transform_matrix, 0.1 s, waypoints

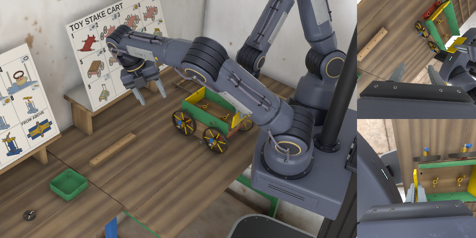R 266 9 964, 1 0 -100, 98 -21 1, 6. L 504 194 1060, -37 -21 -91, -78 -45 42, 62. Base. Camera -66 1248 1967, 32 -70 -64, -89 -45 6
right matrix: 0.208 0.978 0.008 0.266 0.978 -0.208 0.002 0.009 0.003 0.008 -1.000 0.964; gripper: 0.006
left matrix: 0.500 -0.785 -0.367 0.504 -0.866 -0.452 -0.213 0.194 0.001 0.425 -0.905 1.060; gripper: 0.062
base: 0.000 0.000 0.000

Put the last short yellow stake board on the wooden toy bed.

right matrix: 0.209 0.978 0.007 0.265 0.978 -0.209 0.000 0.008 0.001 0.007 -1.000 0.961; gripper: 0.000
left matrix: 0.492 -0.793 -0.360 0.503 -0.871 -0.446 -0.208 0.194 0.004 0.415 -0.910 1.061
